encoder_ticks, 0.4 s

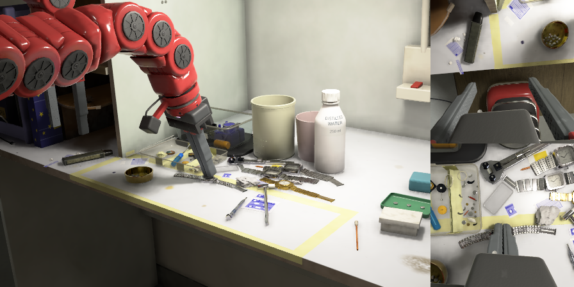R joints 33 17 -23 9 -29 -26 9, 734 -185 22, 33 -5 -94, -12 -99 1, 0. L joints 29 15 -36 14 -49 -39 9, 602 45 106, 0 0 -100, 0 -100 0, 80. Torso joints 628. Camera 48 -815 391, 71 63 -33, 65 -76 -5
2422,2246,1790,2153,1714,1749,2148,0,2377,2222,1638,2206,1493,1600,2146,80,628

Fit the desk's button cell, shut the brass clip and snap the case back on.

2421,2244,1788,2158,1708,1745,2142,4,2377,2222,1637,2206,1493,1599,2146,80,627
